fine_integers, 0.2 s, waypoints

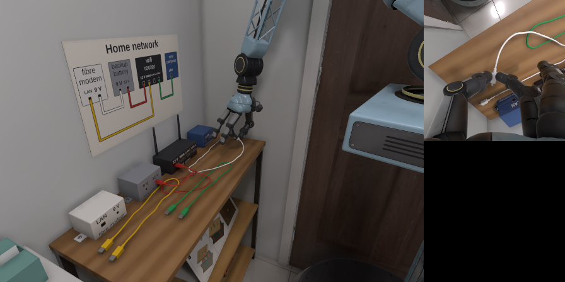R 620 -3 75, 5 13 -99, 26 96 14, 5, tips 0 -16 175, 30 95 176, 0 12 177, -30 95 176. Camera 55 731 483, 63 -65 -43, -72 -69 -2
62040,-349,7469,4070,30777,2137,469,0,-1601,17514,3034,9503,17636,0,1197,17669,-3034,9502,17594

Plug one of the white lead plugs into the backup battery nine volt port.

61393,5501,7563,-796,31192,3023,0,0,883,16242,3034,9495,17637,0,-2480,15461,-3034,9510,17587
